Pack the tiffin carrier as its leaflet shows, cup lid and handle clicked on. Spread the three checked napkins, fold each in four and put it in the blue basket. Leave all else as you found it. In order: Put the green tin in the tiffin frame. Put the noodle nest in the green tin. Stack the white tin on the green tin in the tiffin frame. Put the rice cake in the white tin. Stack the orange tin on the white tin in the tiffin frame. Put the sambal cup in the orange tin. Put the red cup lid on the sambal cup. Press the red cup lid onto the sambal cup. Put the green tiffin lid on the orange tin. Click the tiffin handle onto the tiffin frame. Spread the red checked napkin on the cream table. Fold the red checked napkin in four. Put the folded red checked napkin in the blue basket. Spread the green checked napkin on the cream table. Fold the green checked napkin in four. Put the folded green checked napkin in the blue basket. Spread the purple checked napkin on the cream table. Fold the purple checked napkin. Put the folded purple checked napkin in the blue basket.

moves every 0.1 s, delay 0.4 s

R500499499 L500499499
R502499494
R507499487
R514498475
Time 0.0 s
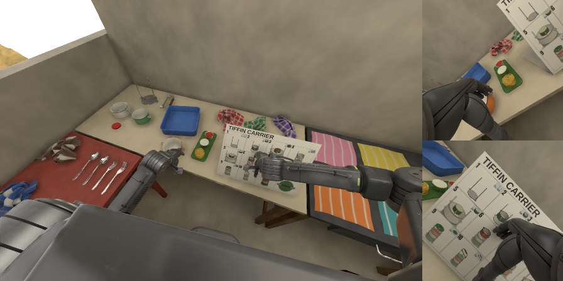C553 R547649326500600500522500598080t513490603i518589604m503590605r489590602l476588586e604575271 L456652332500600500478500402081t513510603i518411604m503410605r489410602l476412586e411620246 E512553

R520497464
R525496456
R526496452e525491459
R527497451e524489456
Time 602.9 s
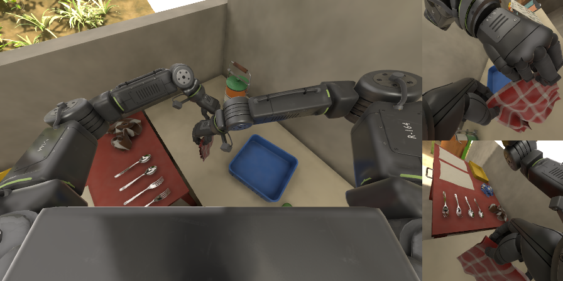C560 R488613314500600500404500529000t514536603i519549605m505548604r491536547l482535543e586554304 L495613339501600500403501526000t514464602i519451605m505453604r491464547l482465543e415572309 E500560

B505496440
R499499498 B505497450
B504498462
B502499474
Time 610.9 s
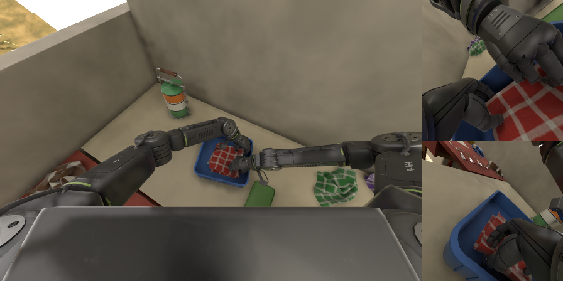C560 R525664304499600500404499528024t513521604i520558605m506558605r491534555l481533548e604575284 L533664330500600501403500525025t513480605i520442605m506442605r492466554l482466549e452596300 E500560

R499472499t500496500i500504500m500503500l500499501 L499472499t500503500i500497500m500497500
R499466499t500498500i500502500e507476502 L499466499
R499459499t500496500i500503500m500503500e508471501 L499459499t500504500i500497500m500497500
R498455499t500498500e508469500 L499454499t500502500i500498500m500498500
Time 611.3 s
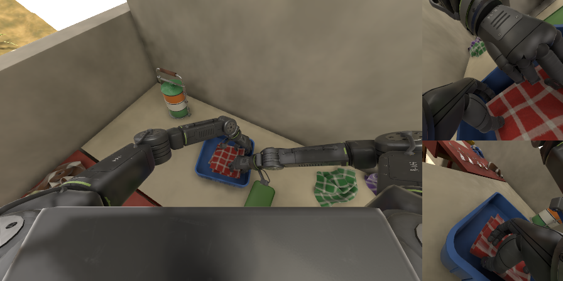C560 R525661304499600500404499528031t512517604i520561605m506562605r491534555l482533549e605572283 L533661330500600501403500525032t513483605i520438605m506438605r492466556l482466549e450594301 E500560

R499455498t500496500i500504500m500504500 L499454499t500504500i500496500m500496500
R499460498 L499459499
R499473498 L499473499
L499486498
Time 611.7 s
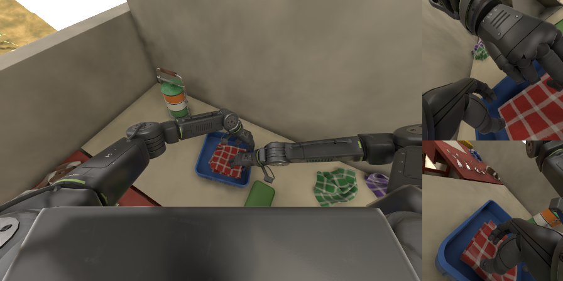C560 R525648304499600500404499528038t512514604i520565605m506565605r491534555l482532550e608564283 L533648330500600501403500525038t512486605i520435605m506435605r492466556l482466549e446589305 E500560

hold
hold
hold
R499499499
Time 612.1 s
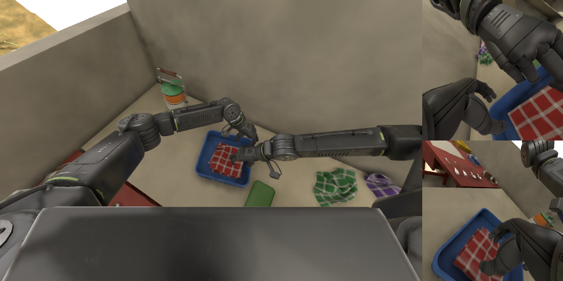C560 R525638304499600500404499528043t512511604i520567605m506568605r491534555l482532550e611557282 L533638330500600501403500525044t512488605i520433605m506432605r492466556l482466549e444585308 E500560

hold
R496500499500502499500t500502500i500499500
R491502500500505499500t501507500i500497500m500497500r500500499l501500499
R483505502500510499500t500503500i500498500m500498500r501500500l501500500
R475507504500514499500t500504500i500498500m500498500
R470508504500518500500t501510498i500494499m500495499r500500499l500501499
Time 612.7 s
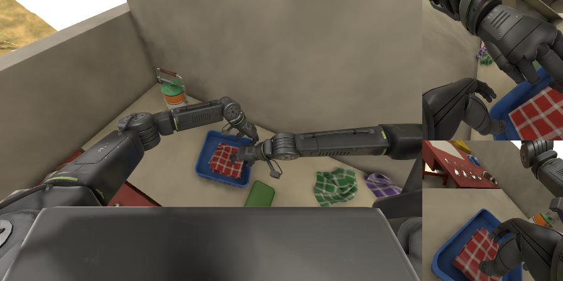C560 R525638304499600500404499528043t512512604i520567605m506568605r491534555l482532550e610557282 L533638330500600501403500525044t512489605i520432605m506432605r492466556l482466549e443585308 E500560

R467508505501520500500t500499500i500498500m500498500r499500500l500501500
R466508505501521500500
R466508505501521500500r500500501l500500501 L499499499
R467511505501521500500i500501500e469534515
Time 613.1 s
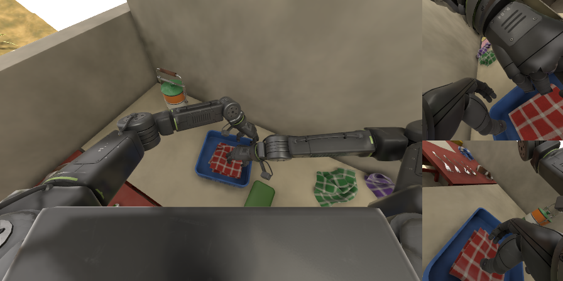C560 R519640305500600499409501541033t513518604i520564605m506565605r492534555l482533550e607565285 L533638330500600501403500525044t512489605i520432605m506432605r492466556l482466549e443585308 E500560

R469515505501520500500
R471519505501520500500
R473521504501519500500
R475522504501518500500
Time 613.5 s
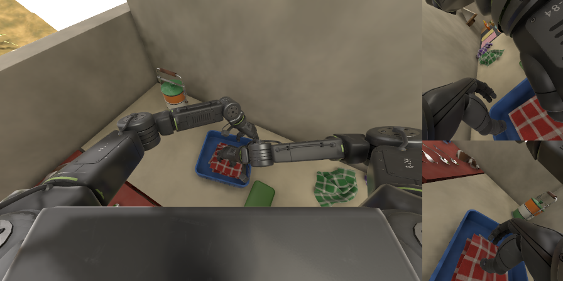C560 R508643307500600499421501561035t513515604i520563605m506563605r492534556l482533550e598578289 L533638330500600501403500525044t512489605i520432605m506432605r492466556l482466549e444585308 E500560

R477524503501516500500
R481526503501513501500
R489530501
R495529500
